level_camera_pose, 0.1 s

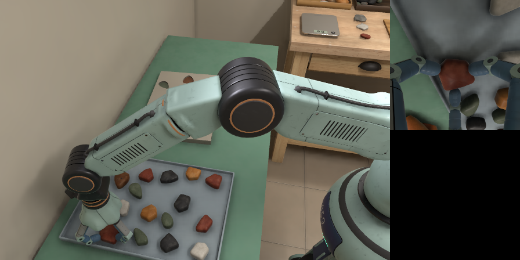R -224 748 414, 0 100 0, 86 0 52, 44, tips 0 -30 133, 26 14 132, -26 15 133. Base. Camera 765, -1 69 72, 100 1 0
R444687354500600500586500552044t500500500i500500500m500500500 B500500500

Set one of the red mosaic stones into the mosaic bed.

R444687354500600500586500552029t500505498i493496498m508495497
